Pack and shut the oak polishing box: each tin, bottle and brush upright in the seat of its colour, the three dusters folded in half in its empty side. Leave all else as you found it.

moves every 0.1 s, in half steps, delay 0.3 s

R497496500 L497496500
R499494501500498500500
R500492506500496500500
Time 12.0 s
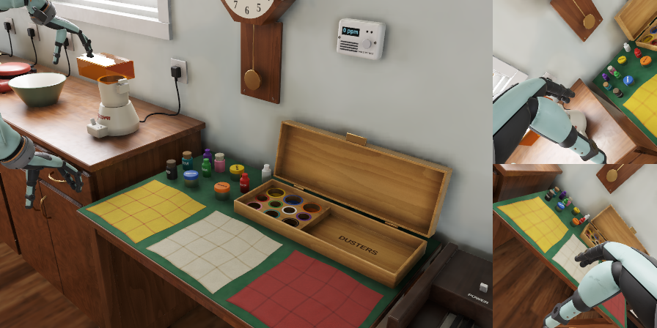C526 R395620459500600500568500574081t513490603i518589604m503590605e364562370 L378574561500600500432500426081t513510603i518411604m503411605e293548568

R506486514500492500500e516510509
R512478522500488500500e523512514
R518468531501482499500e529510519
R522462538501476499500e535508525
R525458543500472500500e542502534
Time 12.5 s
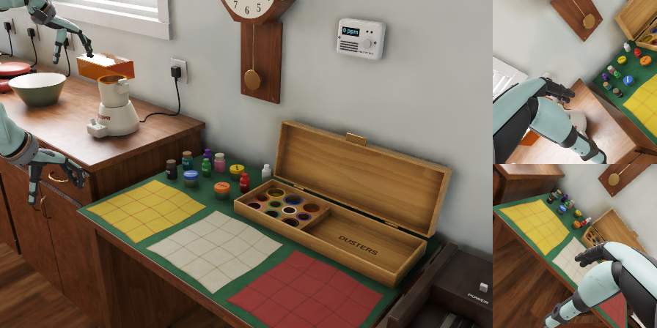C526 R397618461499600500564500577081t513490603i518589604m503590605e365563371 L378574561500600500432500426081t513510603i518411604m503411605e293548568

R527458545500472500500e542492540 L494498500
R528456543501474499500e535478539
R527456542501474499500
R525458543500472500500
R527458545501472499500
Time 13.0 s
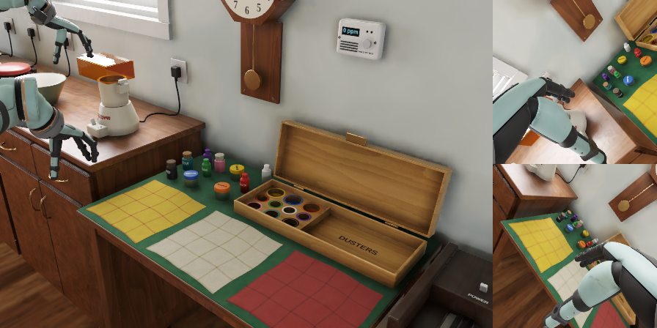C526 R404608472499600500544500590081t513490603i518589604m503590605e375564379 L378574562500600500433500426081t513510603i518411604m503411605e293548568

R527456545501474499500
R527456545501474499500
R525458543501472499500
R527460542499472499500
R524462539499476499500
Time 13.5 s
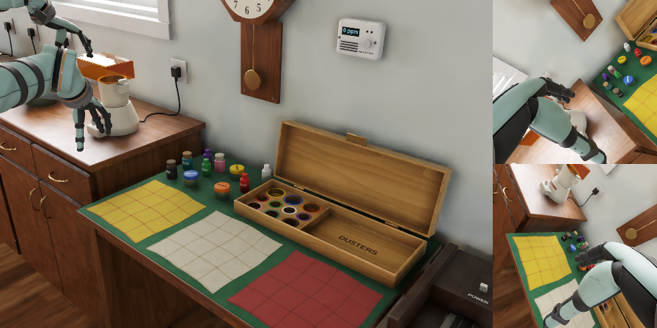C526 R412597485499600500520500598081t513490603i518589604m503590605e382553392 L378574562500600500433500426081t513510603i518411604m503411605e293548569

R516466532501480499500
R509476522501486499500
R505484513501492499500
R503490506501496499500
R499494501
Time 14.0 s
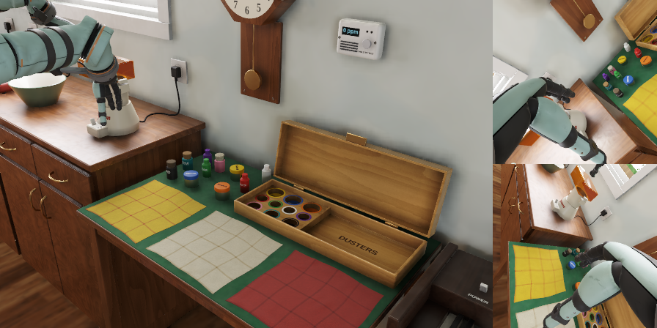C526 R419588495500600500497500600081t513490603i518589604m503590605e386543408 L378574562500600500433500426081t513510603i518411604m503411605e293548569

R497496500500500500500
hold
hold
R494502500e503506503 L497502500
R497512500e504514504 L497512500e504514501
R497524500e506524505 L499524501e506524505
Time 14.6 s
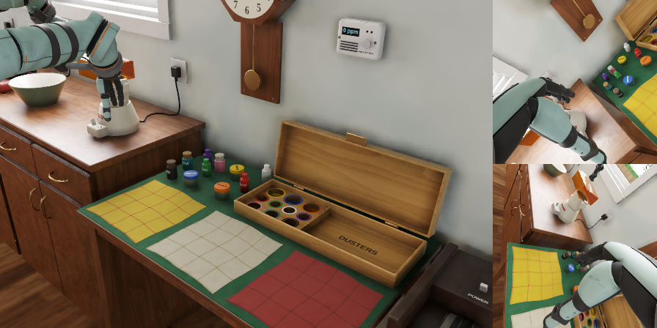C526 R420587497500600500494500600081t513490603i518589604m503590605e386541411 L378574562500600500432500426081t513510603i518411604m503411605e293548569

R499534501499500501500e506534505 L500536503e506532508
R499542501e507542504 L499544501e506538511
R499548501e509546503 L499548501499500501500e506542514
R497542500e508548500 L496542502e507540513
R496536499e508550500 L496536499e507538513
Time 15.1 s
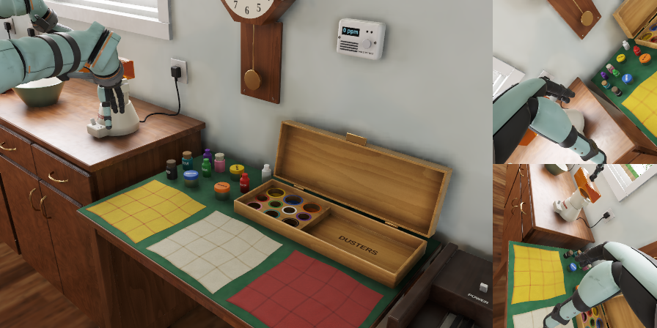C526 R420592497500600500494500600081t513490603i518589604m503590605e387546411 L378580562500600500433500426081t513510603i518411604m503411605e293552570

R496538499e510554501 L496540499e507540513
R496540499e513558501 L497540500e509542514
R497540500e513558501 L497540500e509540514
R497538500e513558501 L497540500e507538513
R496538499e513560501 L497538500e507538513
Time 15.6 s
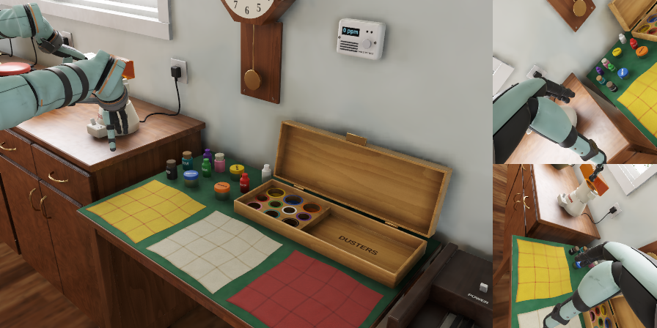C526 R420606497499600500494500600081t513490603i518589604m503590605e389560410 L379593562499600499433499426081t513510603i518411604m503411605e295563574

R496536499e514564502 L496536499e509538514
R496538499e517570502 L496538499e509540514
R496536499e517570502 L496536499e507538513
R496532499e516566504 L496532499e509534511
R496530499e516566504 L496530499e507532510
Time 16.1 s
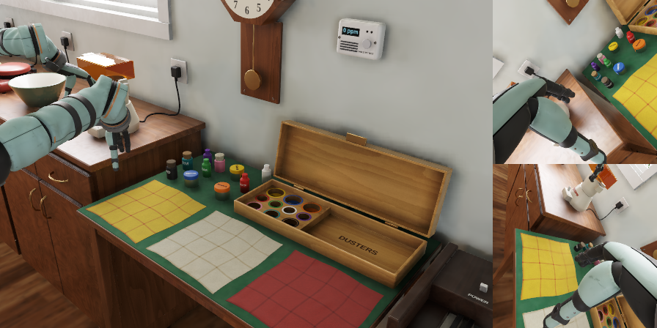C526 R420618497499600500494500600081t513490603i518589604m503590605e393578409 L379605562499600499433499426081t513510603i518411604m503411605e296573578

R496532499e517572505 L494532500e507532510
R494530497e520580508 L496530499e506530508
R494522497e521584509 L494522497e506528505
R494512497e519564509 L494510497501500499500e501516501
R494500497501500499500e509528505 L493498496e499500499
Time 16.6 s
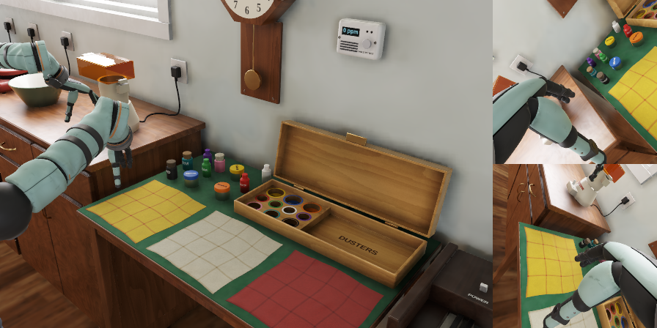C526 R420628497500600500494500600081t513490603i518589604m503590605e397599408 L378616562499600499433499426081t513510603i518411604m503411605e297582581

R493492496e501500501 Le498494496
L493496496
hold
hold
hold
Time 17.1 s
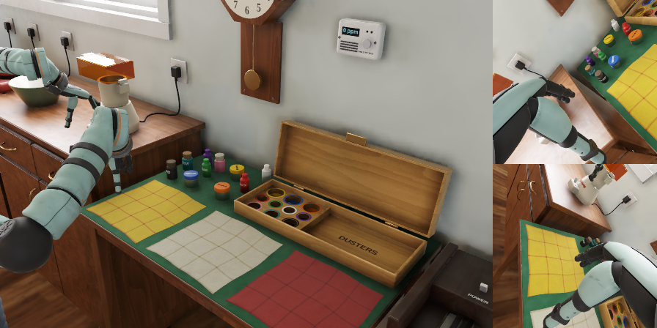C526 R420631497500600501494499600081t513490603i518589604m503590605e401614409 L378618562500600500432500426081t513510603i518411604m503411605e297583581

B501496500
B503490500
B506482500
B509474500
B511466500
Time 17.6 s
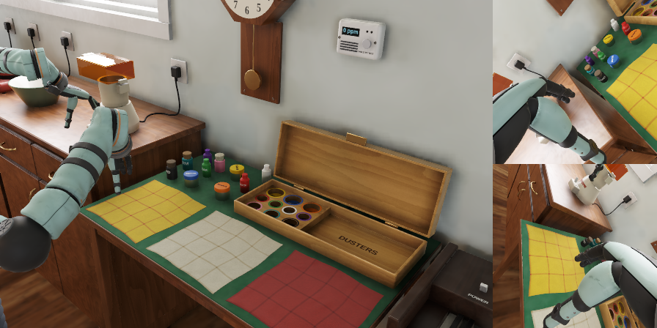C526 R420631497500600500494500600081t513490603i518589604m503590605e401613409 L378619561500600500432500426081t513510603i518411604m503411605e297584581

B512459500
L500498497 B514453500
B516448500
B518444500
B519440500
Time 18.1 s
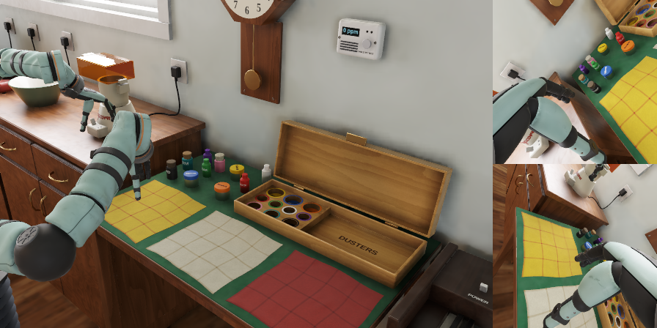C526 R435632490500600500494500600081t513490603i518589604m503590605e416613402 L393619555500600500432500426081t513510603i518411604m503411605e312584574

B520436500
B520434500
B521433500
B521434499
B520435499
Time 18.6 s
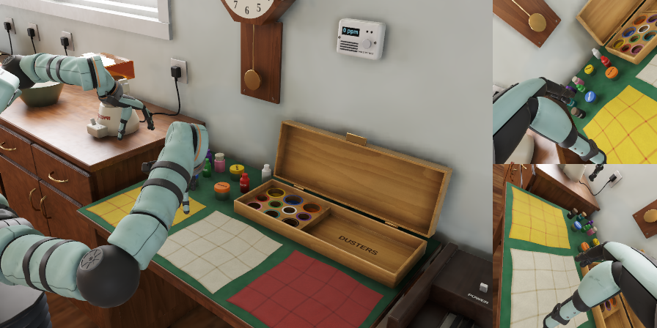C526 R465632476500600500494500600081t513490603i518589604m503590605e446613388 L423619541500600500432500426081t513510603i518411604m503411605e342584560

B520436500
B519439500
B518443500
B516448500
B515453500
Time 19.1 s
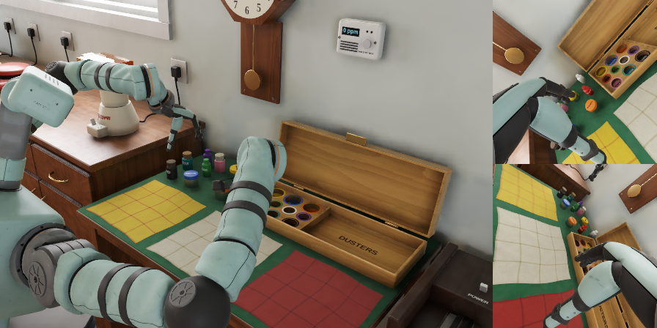C526 R499632459500600500494500600081t513490603i518589604m503590605e480613372 L457619524500600500432500426081t513510603i518411604m503411605e376584544

B513459500
B511466500
B508473500
B506481500
B503489500
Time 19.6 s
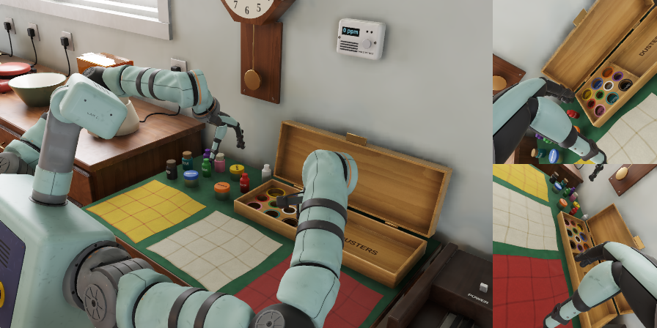C526 R526632447500600500494500600081t513490603i518589604m503590605e506613359 L484619511499600500432500426081t513510603i518411604m503411605e402584532

B503496500
B511500500
B525501500
B537500500
B544500500
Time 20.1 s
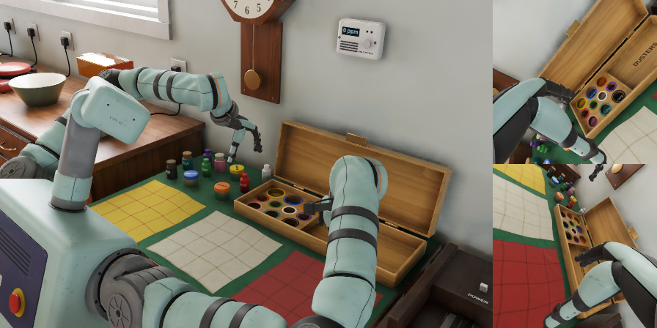C526 R534632443500600500494500600081t513490603i518589604m503590605e515613355 L492619507500600500432500426081t513510603i518411604m503411605e411584528

B544500500
B537500500
B525500500
hold
hold
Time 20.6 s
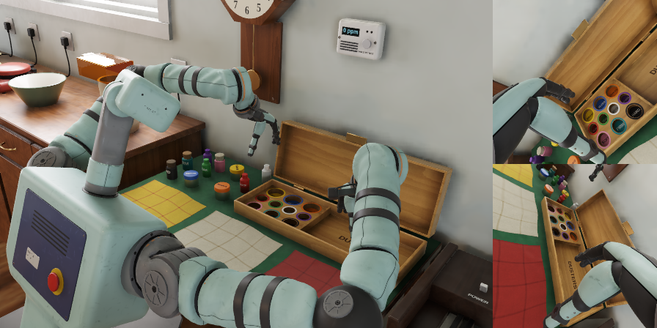C526 R548633458499600500494500600081t513490603i518589604m503590605e528613370 L507620523499600500432499426081t513510603i518411604m503411605e425584542

hold
hold
hold
hold
hold
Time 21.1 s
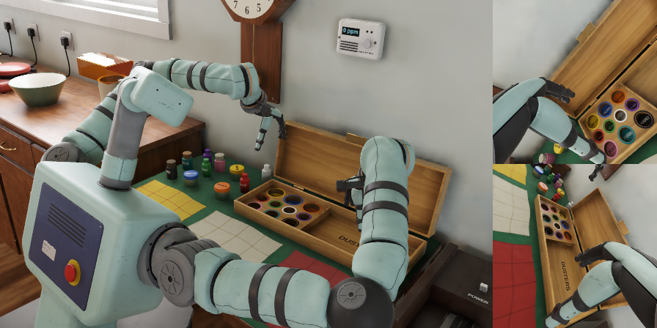C526 R551631461500600501494499600081t513490603i518589604m503590605e532614374 L509618526500600500432500426081t513510603i518411604m503411605e428583546

hold
hold
hold
L496500507500502500500
L493502513500506500500t500499500
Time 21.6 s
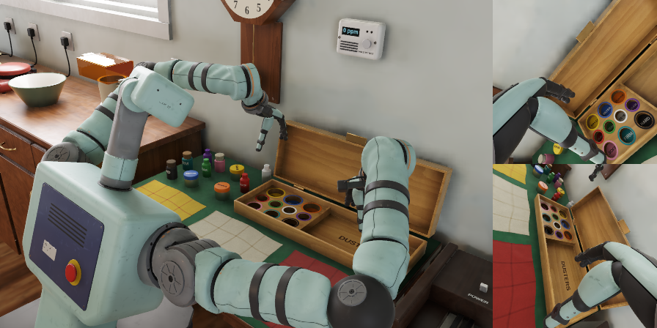C526 R551632462500600500494500600081t513490603i518589604m503590605e532614374 L510619526500600500432500426081t513510603i518411604m503411605e429584546

L489508520500510500500i500501500m500501500
L485512530500514500500t500498501i500502501m500502500
L480518544500520500500
L477524553499526499500t500498501i500502501m500503500
L478526559500528500500m500502500
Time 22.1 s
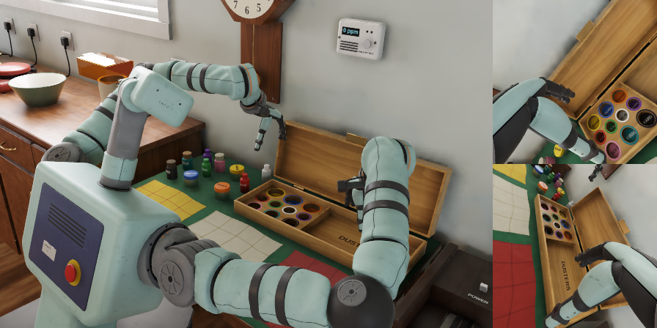C526 R551632462500600500494500600081t513490603i518589604m503590605e532613374 L509620529499600500429500429081t513509603i518411604m503411605e427586549

L478524559500526500500t500498500i500502500m500503500
L476524557500526500500t500494502i500503501m500501501
L476526557500528500500t500498500i500501500m500502500
L478526559500528500500t500495501i500503501m500502500
L478526559500526500500t500488502i500508502m500505500
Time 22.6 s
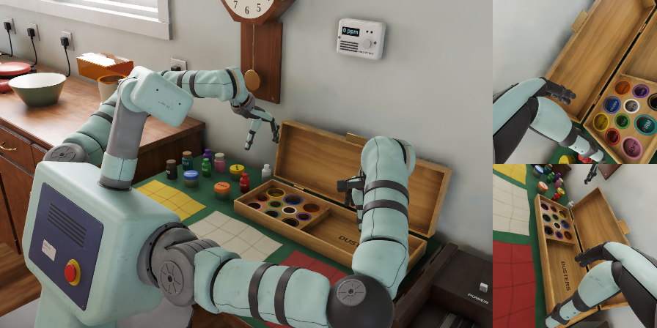C526 R551632462500600500494500600081t513490603i518589604m503590605e532614374 L504627543500600500415500447080t513507604i518414605m503414605e417597562

L476526557500526500500t500500499i500500499m500502500
L477524556500528500500t500501499m500502500
L479524557500528500500i500496498
L478526559500526500500t500501499i500497498m500502499
L476526557500526500500i500497498m500502500
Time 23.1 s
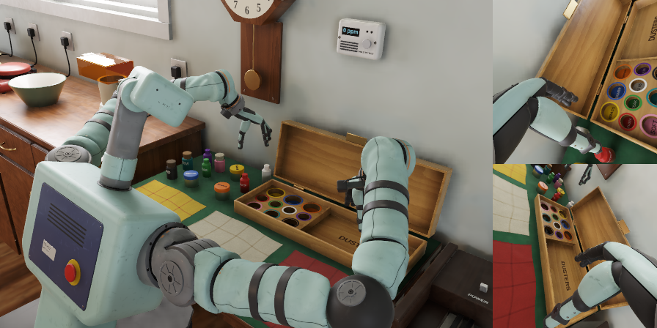C526 R551632462500600500494500600081t513490603i518589604m503590605e532614374 L498635559500600500404500471065t513498606i518421607m504418606e405610570

L477524556501528499500t500498500i500497498m500503500
L481520546501528499500t500489501i500499500m500504500
L485516536500526500500t500498500i500493498m500502500
L487516531500522500500i500499498
L487520534500518500500t500499500i500498499m500502500
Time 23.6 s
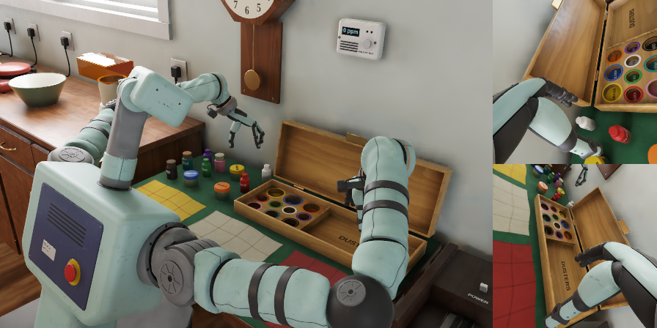C526 R551632462500600500494500600081t513490603i518589604m503590605e532614374 L492642575500600500400500497067t513501604i517421607m504420605e398620573

L483534544t500485500i500505501m500506500
L482546549t500501500i500499499m500501500
L484546543i500501499m500499500
L488538530m500497500
L492526517i500502499
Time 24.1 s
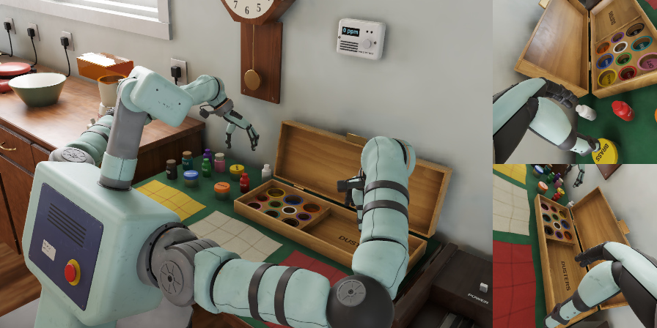C526 R551632462500600500494500600081t513490603i518589604m503590605e532614374 L488649586500600499401500515060t513494605i517419606m504425605e397626573

L495514509
L497504503
hold
L497496500
hold
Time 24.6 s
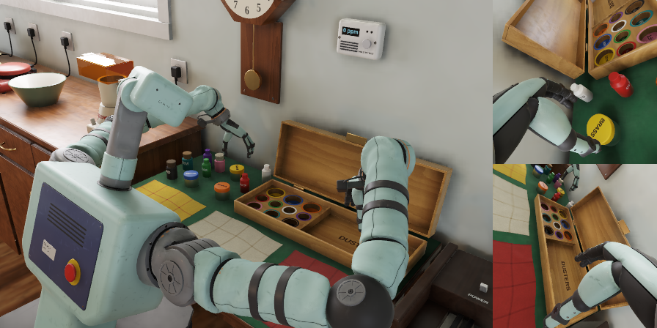C526 R551632462500600500494500600081t513490603i518589604m503590605e532614374 L486659593500600499401500515062t513498605i517422605m504424605e396631574

hold
hold
L497494497
hold
L496494499
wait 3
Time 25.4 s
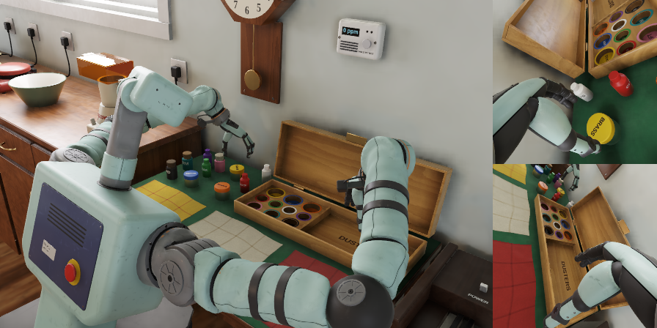C526 R551632462500600500494500600081t513490603i518589604m503590605e532614374 L486659593500600499401500515062t513498605i517423605m504423605e396631574

L499502499i500501500
L499508499t500499500
L499518499
L497526497501502501500i500501500
L497528497
L499528499501500499500
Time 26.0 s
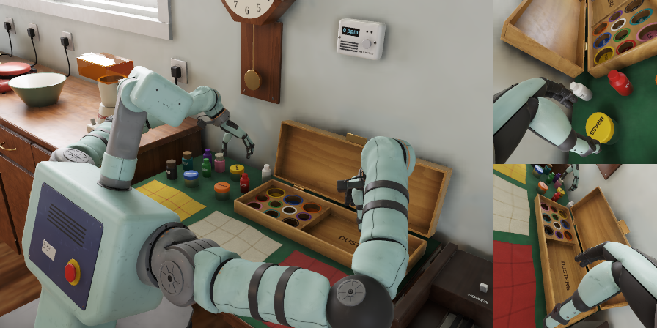C526 R551632462500600500494500600081t513490603i518589604m503590605e532614374 L485660593500600500401500515062t513498605i517423605m504423605e396631574

L499530499m500501500
L499528499
L499520499
L497512497
hold
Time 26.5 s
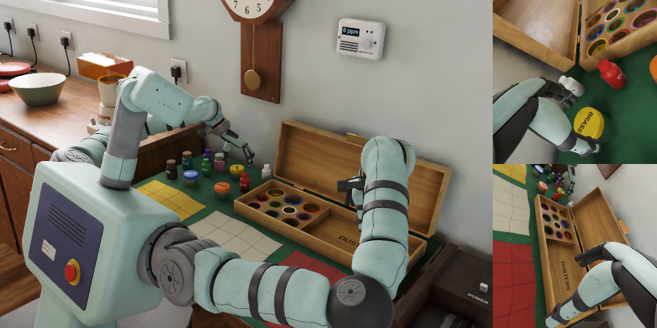C526 R551632462500600500494500600081t513490603i518589604m503590605e532614374 L486668593500600500401500515061t513498605i517424605m504424605e395636573

hold
Lt500498500i500504500m500503500
Lt500492500i500506500m500508500
Lt500490500i500506500m500505500
Lt500496500i500506500m500505500
Lt500496500i500505500m500504500
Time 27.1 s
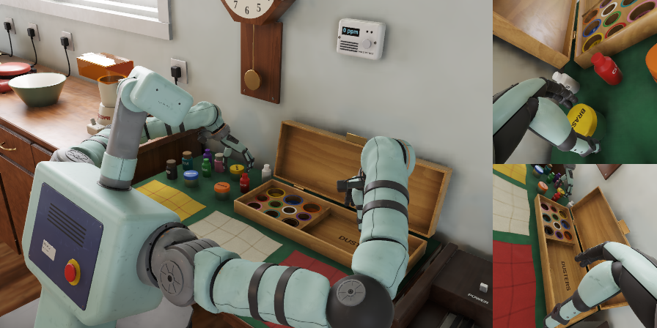C526 R551632462500600500494500600081t513490603i518589604m503590605e532614374 L486672593500600500401500515060t513497605i517425605m504425605e395637573

Lt500499500i500502500m500501500
Lt500493500i500504500m500502500
Lt500501500i501500500
Lt500494500i500504500m500503500
Lt501489498i500508499m500505499
Lt501483497i500511499m500505499
Lm500505499
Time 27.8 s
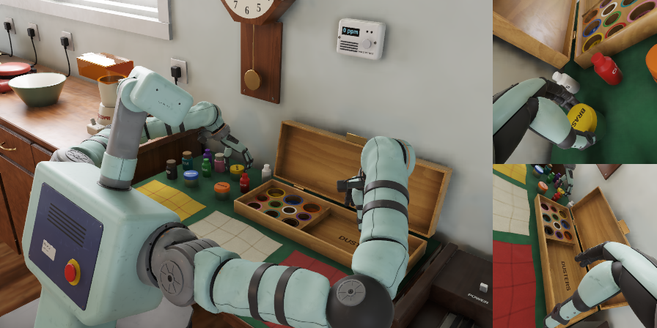C526 R551632462500600500494500600081t513490603i518589604m503590605e532614374 L486672593500600500401500515043t513489605i518433605m504432605e395637573

Lt500486498m500506499
Lt500490499i499508499m500505499
Lt500493499i499506499m500504499
hold
Lt501486498i500509499m500505499
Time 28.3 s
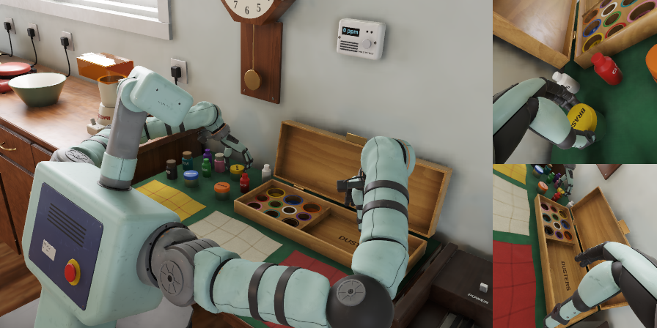C526 R551632462500600500494500600081t513490603i518589604m503590605e532614374 L486672593500600500401500515040t513487604i518435605m504433605e395637573

Lt501482497i500510498m500506499
L499492499
L499484499t501482497i500511498m500506499
L497472500
L497460500
L499448499
L499438499
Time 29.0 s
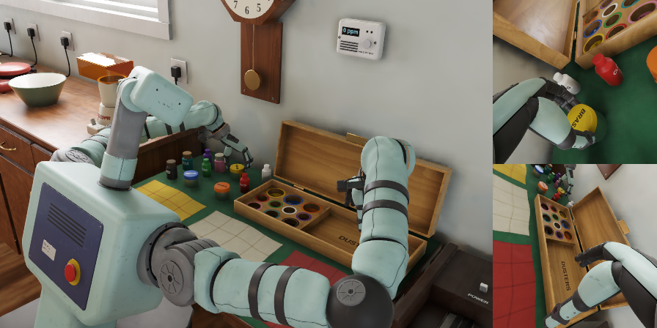C526 R551632462500600500494500600081t513490603i518589604m503590605e532614374 L486671593500600500401500515040t513488604i518436605m503434605e395637573

L501436493499500501500
L508440486
L522456474
L533474462
L538486454
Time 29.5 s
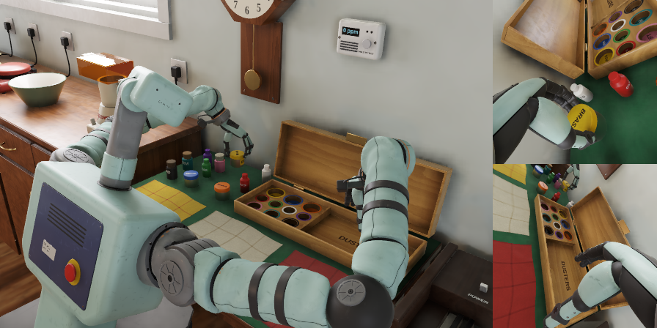C526 R551632462500600500494500600081t513490603i518589604m503590605e532614374 L486657593500600500401500515040t513488604i518436605m503434605e397630574

L540494452
L540496452
L540498452
L538496454
L538496454
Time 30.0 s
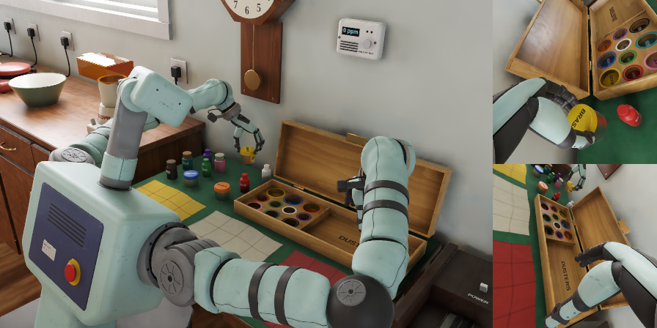C526 R551632462500600500494500600081t513490603i518589604m503590605e532614374 L495651583499600500401499515040t513488604i518436605m503434605e405627572

L540496452e539494485
L540498452e541494483
L538504454
L534512458
L523530470
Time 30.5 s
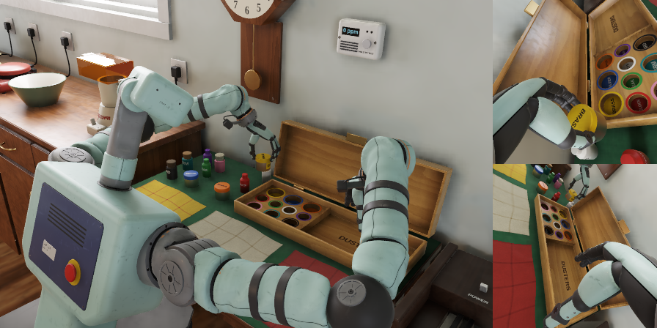C526 R551632462500600500494500600081t513490603i518589604m503590605e532614374 L507651570499600500401499515040t513488604i518436605m503434605e414626569

L512544481
L503546491t502482497i499511498
L499536499
L496524502
L496512499
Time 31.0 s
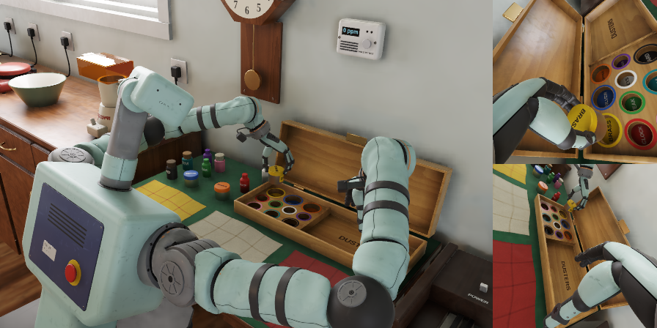C526 R551632462500600500494500600081t513490603i518589604m503590605e532614374 L516658561499600500401499515040t513488604i518436605m503434605e422629566

hold
L497498500
hold
hold
hold
